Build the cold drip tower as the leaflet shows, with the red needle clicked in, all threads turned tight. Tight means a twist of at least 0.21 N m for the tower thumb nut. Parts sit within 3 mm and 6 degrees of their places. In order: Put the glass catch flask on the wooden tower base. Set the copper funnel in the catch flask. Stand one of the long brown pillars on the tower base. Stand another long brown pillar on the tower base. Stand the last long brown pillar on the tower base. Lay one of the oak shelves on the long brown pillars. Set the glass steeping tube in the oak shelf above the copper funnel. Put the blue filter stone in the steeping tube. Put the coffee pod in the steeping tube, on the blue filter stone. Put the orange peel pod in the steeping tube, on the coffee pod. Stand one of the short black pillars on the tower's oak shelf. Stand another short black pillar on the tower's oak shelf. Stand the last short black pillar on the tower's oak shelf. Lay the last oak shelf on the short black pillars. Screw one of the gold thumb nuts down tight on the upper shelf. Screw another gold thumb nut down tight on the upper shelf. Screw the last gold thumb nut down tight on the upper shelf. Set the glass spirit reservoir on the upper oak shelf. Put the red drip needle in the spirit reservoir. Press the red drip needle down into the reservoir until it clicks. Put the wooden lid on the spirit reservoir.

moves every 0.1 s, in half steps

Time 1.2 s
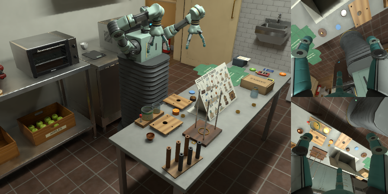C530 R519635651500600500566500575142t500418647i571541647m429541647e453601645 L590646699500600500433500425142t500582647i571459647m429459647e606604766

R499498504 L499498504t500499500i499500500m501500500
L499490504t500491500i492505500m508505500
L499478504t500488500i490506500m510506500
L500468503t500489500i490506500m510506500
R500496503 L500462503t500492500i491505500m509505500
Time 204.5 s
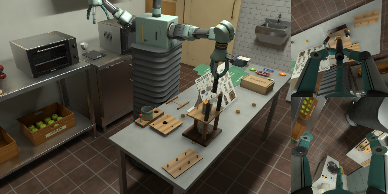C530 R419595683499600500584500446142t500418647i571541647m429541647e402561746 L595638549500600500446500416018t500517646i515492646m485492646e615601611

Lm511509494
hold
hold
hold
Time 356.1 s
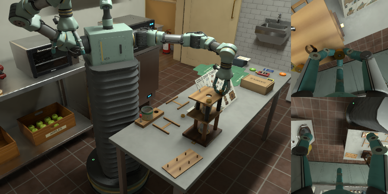C530 R412595536500600500593500538142t500418647i571541647m429541647e350560560 L610671565500600500569500573022t500520646i514487646m483492646e581616630

L497496503500642500500
L497496503500634500500m534517473
L497496503498596499500t500470481i466527468m536518470
L499494502500552500500i466527469m535518471
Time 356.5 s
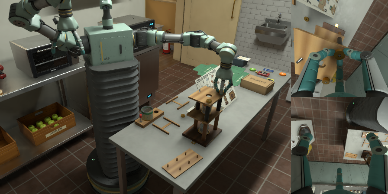C530 R412595536500600500593500538142t500418647i571541647m429541647e350560560 L610671565500600500599500513022t500519646i515487646m484491646e581614630

L499494502500520500500t500471483i468526471m534517473
Lt500470482i466527469m535518471
Lt500467478i463529462m539521465
Lt500464474i460531456m541522459
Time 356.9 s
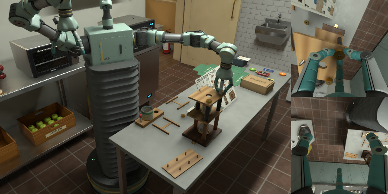C530 R412595536500600500593500538142t500418647i571541647m429541647e350560560 L610671565500600501600500508022t500519645i515487646m484491646e581614630

L497494503498516499500t500462473i459531454m543523457
L497494503498548499500m542523457
L497494503499578502500i459532454
L497494503500594500500t500464475i461531457m541522461
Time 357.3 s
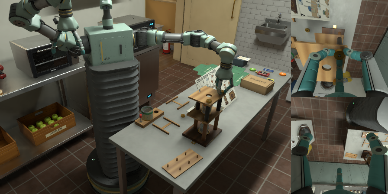C530 R412595536500600500593500538142t500418647i571541647m429541647e350560560 L610671565500600500598500479022t500519645i514487646m484491646e581613630

L499494502500582500500t500469480i465530465m536519469
L499494502498552499500t500467478i464531462m538520466
Lt500464474i460532456m541522460
Lt500462473i459532453m542523458
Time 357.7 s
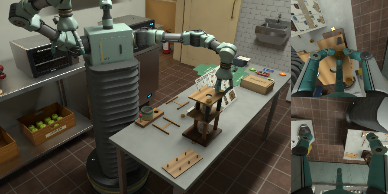C530 R412595536500600500593500538142t500418647i571541647m429541647e350560560 L610671565500600500587500451022t500519645i515487646m485491646e581612630

L500494503500502500500
hold
hold
hold
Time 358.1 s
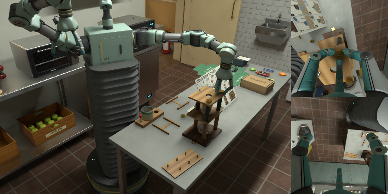C530 R412595536500600500593500538142t500418647i571541647m429541647e350560560 L610671565500600500587500450022t500519645i515487646m485491646e581612630

L500494503500532500500
L499494502500564500500
L499494502498590499500
L499494502497594500500i460533453
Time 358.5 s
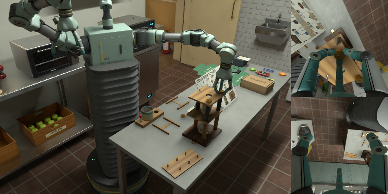C530 R412595536500600500593500538142t500418647i571541647m429541647e350560560 L610671565500600500564500423022t500519645i515487646m485491646e581612630

L500494503497570500500
hold
L499494502500514500500
hold
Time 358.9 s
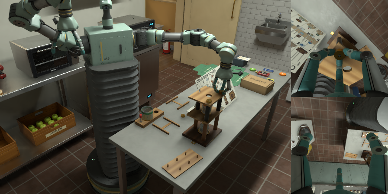C530 R412595536500600500593500538142t500418647i571541647m429541647e350560560 L610671566500600500544500410022t500519645i515488646m485491646e581611631

hold
hold
L500494500500532500500
L500494500500564500500
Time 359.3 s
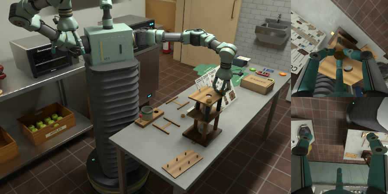C530 R412595536500600500593500538142t500418647i571541647m429541647e350560560 L610671566500600500536500407022t500519645i515487646m485491646e581611630

L500494500498590499500t500462472i460534453m542522459
L499494502498594499500
L500494500498570499500
L500494500
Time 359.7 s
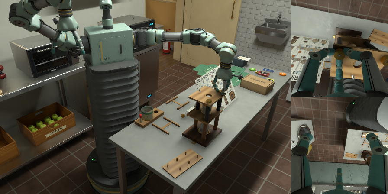C530 R412595536500600500593500538142t500418647i571541647m429541647e350560560 L610671566500600500490500400022t500519645i515488646m485490646e581610630

hold
hold
hold
hold
L500494500500532500500
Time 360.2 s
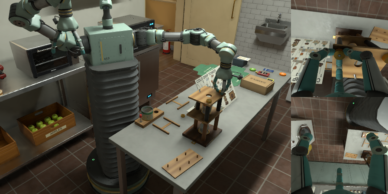C530 R412595536500600500593500538142t500418647i571541647m429541647e350560560 L610671566500600500487500401022t500519645i515488646m485490646e581610630

L500494500500566500500
L500494500500590500500
L500494500499594502500
L500494500499570502500
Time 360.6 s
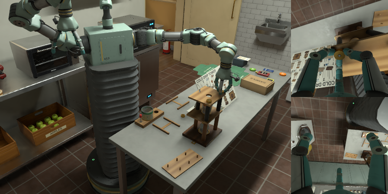C530 R412595536500600500593500538142t500418647i571541647m429541647e350560560 L610671566500600500447500415022t500519645i515488646m485491646e581609630

Lm541522460
hold
hold
hold
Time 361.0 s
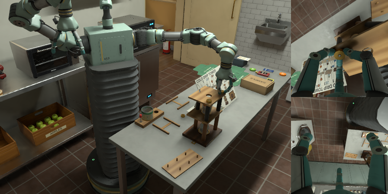C530 R412595536500600500593500538142t500418647i571541647m429541647e350560560 L610671566499600500434500425022t500519645i515488646m484491646e581609630

hold
L498494499498534499500i461535453m542521461
L498494499498566499500
L498494499498592499500
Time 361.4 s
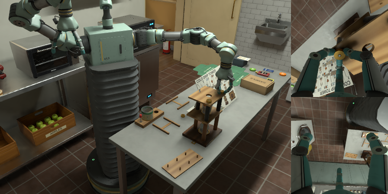C530 R412595536500600500593500538142t500418647i571541647m429541647e350560560 L610671566500600500419500441022t500519645i515488646m485491646e581609630

L498494499500594500500
L498494499500570500500
hold
hold
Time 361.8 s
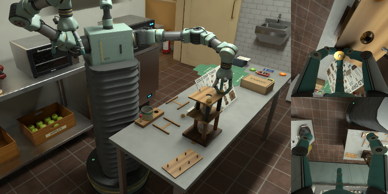C530 R412595536500600500593500538142t500418647i571541647m429541647e350560560 L610671566500600500404500473022t500519645i517492646m483492646e581608630

Lt499462471m544520459
hold
hold
L497494500500534500500
L497494500500562500500
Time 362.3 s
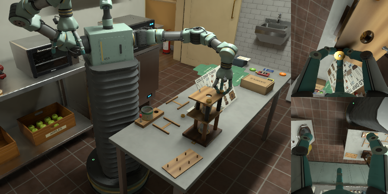C530 R412595536500600500593500538142t500418647i571541647m429541647e350560560 L610672566500600500403500478021t500519645i517492646m483492646e581608630

L497494500498562499500i459529454
hold
hold
L497494503500506500500t499462472i462532455m548515459
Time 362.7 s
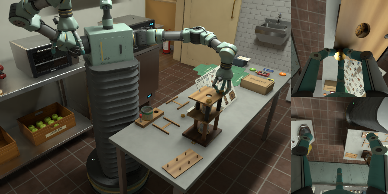C530 R412595536500600500593500538142t500418647i571541647m429541647e350560560 L610672565500600500400500503022t500519645i514490646m480495646e581607630

hold
hold
hold
L496494505500542500500t499462472i463533455m549514458
L496494505500574500500
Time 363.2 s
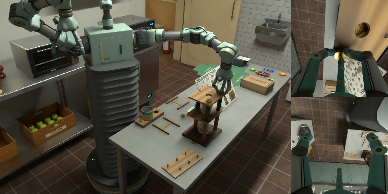C530 R412595536500600500593500538142t500418647i571541647m429541647e350560560 L610672565500600500400500508022t500519645i514490646m480495646e581607630

L497494503500572500500
L499494504
Lt499462472i464535455m550512458
Lt499462472m551511457
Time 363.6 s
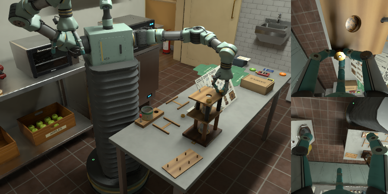C530 R412595536500600500593500538142t500418647i571541647m429541647e350560560 L610672565500600500407500537022t500519645i512487645m479496646e580607630

Lt499462472i465537455m551510457
Lt498462472
Lt499479489i476524479m534511479
Lt500499500i499500500m500501500
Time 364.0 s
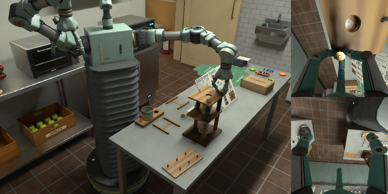C530 R412595536500600500593500538142t500418647i571541647m429541647e350560560 L610671565500600500407500537022t500519645i512487646m479496646e580607630

Lt500501500i501499500m499499500
L498494506500504500500t500502500i503499500m499498500
Lt500502499i503499499m499497499
Lt500507500i510497500m494493500
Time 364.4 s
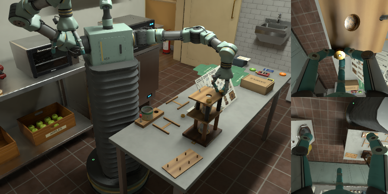C530 R412595536500600500593500538142t500418647i571541647m429541647e350560560 L610671565500600500408500539029t500523646i515485646m477495646e580607630

Lt500517500i519494500m489488500
Lt500513501i517496501m491489501
Li510498500m495492500
Li503500500
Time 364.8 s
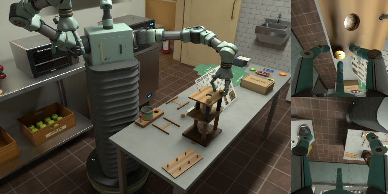C530 R412595536500600500593500538142t500418647i571541647m429541647e350560560 L610671565500600500408500539058t500537646i532481647m468483647e580607630

hold
L497496503
L497484503
L499462502
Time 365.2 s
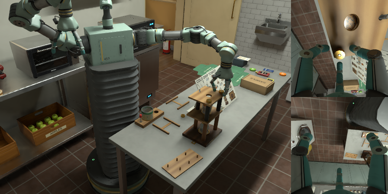C530 R412595536500600500593500538142t500418647i571541647m429541647e350560560 L610670566500600500408500539059t500537647i533481647m467482646e580606630

L486448514500494500500
L463448534498482499500
L437462559500470500500
L418478577500462500500
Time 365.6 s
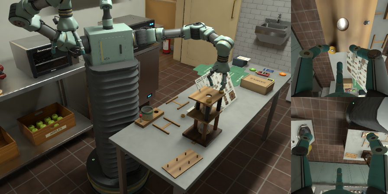C530 R412595536500600500593500538142t500418647i571541647m429541647e350560560 L604663571500600500404500529059t500537647i533481647m467482646e582603637

L408488587500456500500
L405494590500454500500
L405498590500452500500
L405504587502452501500
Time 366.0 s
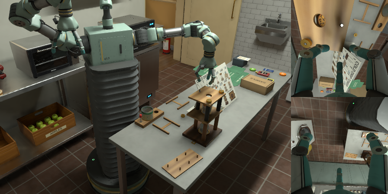C530 R412595536500600500593500538142t500418647i571541647m429541647e350560560 L589662586501600500400501503059t500537647i533481647m467482646e584605655

L406514585502454501500
L407528584500454503500
L414546579499454502500
L422568573500452503500
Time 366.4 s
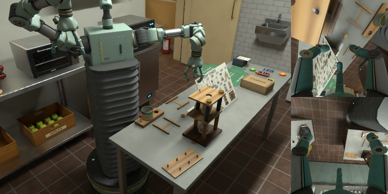C530 R412595536500600500593500538142t500418647i571541647m429541647e350560560 L574668599500600499403500476059t500537647i533481647m467482646e584611668

L435588560502456501500
L448604548502460501500
L463616534500470500500
L477624520
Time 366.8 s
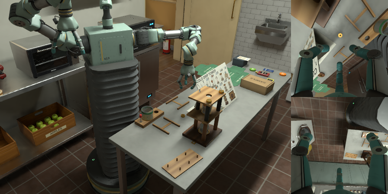C530 R412595536500600500593500538142t500418647i571541647m429541647e350560560 L566686606500600500410500456059t500537647i533481647m467482646e584617674

L488630511
L495632503
L497632503e506524456
L497632503
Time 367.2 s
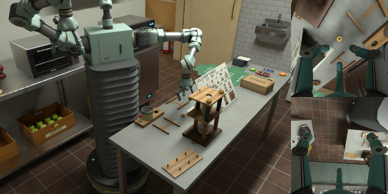C530 R412595536500600500593500538142t500418647i571541647m429541647e350560560 L565709607500600500411500454059t500537647i533481647m467482646e584621669

L497630503
L497628503
L497616503
L497596503
